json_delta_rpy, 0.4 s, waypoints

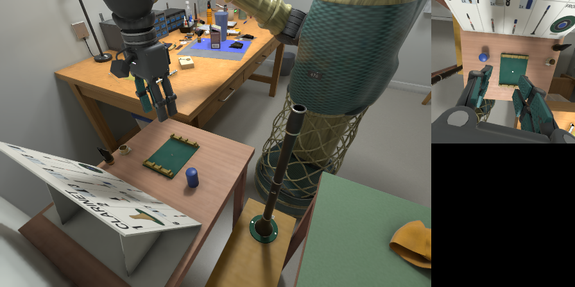R 854 -97 1094, 0 1 -100, 10 -100 -1, 50. Base. Camera 1033 312 1369, -47 -54 -69, -73 68 -4

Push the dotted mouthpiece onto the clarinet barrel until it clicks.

{"arm": {"position": {"x": 82.6, "y": -110.9, "z": -65.1}, "rotation": {"roll": -0.3, "pitch": -0.2, "yaw": 3.3}}}
